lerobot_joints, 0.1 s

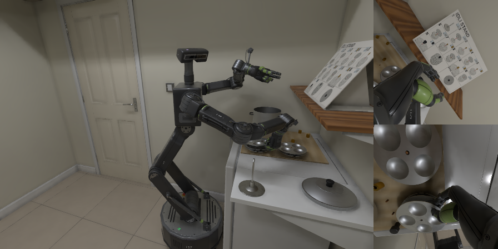R joints 65 31 -64 69 -90 94 -86, 505 -116 922, -46 75 -48, 22 -43 -88, 0, tips 15 45 123, 23 57 125, 6 58 124, -10 40 64, -21 39 58. L joints 97 8 -62 103 -141 79 -20, 496 -158 1347, 37 -92 -11, -87 -38 32, 38, tips 15 -20 124, 24 -74 125, 6 -74 126, -10 -40 67, -21 -39 60. Torso joints 451. Base. Camera 133 -1226 1450, -11 94 -34, 99 10 -4
{"right_j1.pos": 65.1, "right_j2.pos": 30.8, "right_j3.pos": -63.6, "right_j4.pos": 69.4, "right_j5.pos": -90.2, "right_j6.pos": 94.2, "right_j7.pos": -85.5, "right_grip.pos": 0, "right_thumb_x.pos": 15.5, "right_thumb_y.pos": 45.1, "right_thumb_z.pos": 122.7, "right_index_x.pos": 23.0, "right_index_y.pos": 56.6, "right_index_z.pos": 125.4, "right_middle_x.pos": 6.2, "right_middle_y.pos": 58.4, "right_middle_z.pos": 123.7, "right_ring_x.pos": -9.6, "right_ring_y.pos": 40.2, "right_ring_z.pos": 63.8, "right_little_x.pos": -21.0, "right_little_y.pos": 38.9, "right_little_z.pos": 57.8, "left_j1.pos": 97.1, "left_j2.pos": 7.7, "left_j3.pos": -62.4, "left_j4.pos": 103.2, "left_j5.pos": -141.3, "left_j6.pos": 78.6, "left_j7.pos": -20.0, "left_grip.pos": 40, "left_thumb_x.pos": 15.0, "left_thumb_y.pos": -20.3, "left_thumb_z.pos": 124.4, "left_index_x.pos": 23.6, "left_index_y.pos": -73.6, "left_index_z.pos": 125.2, "left_middle_x.pos": 6.5, "left_middle_y.pos": -73.6, "left_middle_z.pos": 125.8, "left_ring_x.pos": -10.1, "left_ring_y.pos": -40.4, "left_ring_z.pos": 66.6, "left_little_x.pos": -21.4, "left_little_y.pos": -39.0, "left_little_z.pos": 60.0, "t1.pos": 450.8, "forward.pos": 0.0, "left.pos": 0.0, "turn_left.pos": 0.0}

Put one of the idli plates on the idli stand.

{"right_j1.pos": 64.0, "right_j2.pos": 30.1, "right_j3.pos": -60.8, "right_j4.pos": 64.0, "right_j5.pos": -84.4, "right_j6.pos": 95.8, "right_j7.pos": -89.7, "right_grip.pos": 0, "right_thumb_x.pos": 18.4, "right_thumb_y.pos": 69.0, "right_thumb_z.pos": 109.3, "right_index_x.pos": 20.0, "right_index_y.pos": 40.6, "right_index_z.pos": 118.4, "right_middle_x.pos": 5.2, "right_middle_y.pos": 47.4, "right_middle_z.pos": 118.7, "right_ring_x.pos": -9.6, "right_ring_y.pos": 40.2, "right_ring_z.pos": 60.8, "right_little_x.pos": -20.0, "right_little_y.pos": 38.9, "right_little_z.pos": 54.8, "left_j1.pos": 97.1, "left_j2.pos": 7.7, "left_j3.pos": -62.4, "left_j4.pos": 103.2, "left_j5.pos": -141.3, "left_j6.pos": 78.6, "left_j7.pos": -20.0, "left_grip.pos": 40, "left_thumb_x.pos": 15.1, "left_thumb_y.pos": -20.5, "left_thumb_z.pos": 124.5, "left_index_x.pos": 23.5, "left_index_y.pos": -73.2, "left_index_z.pos": 125.0, "left_middle_x.pos": 6.4, "left_middle_y.pos": -73.8, "left_middle_z.pos": 125.9, "left_ring_x.pos": -10.2, "left_ring_y.pos": -40.4, "left_ring_z.pos": 66.6, "left_little_x.pos": -21.1, "left_little_y.pos": -38.8, "left_little_z.pos": 59.6, "t1.pos": 450.9, "forward.pos": 0.2, "left.pos": 0.2, "turn_left.pos": 0.0}
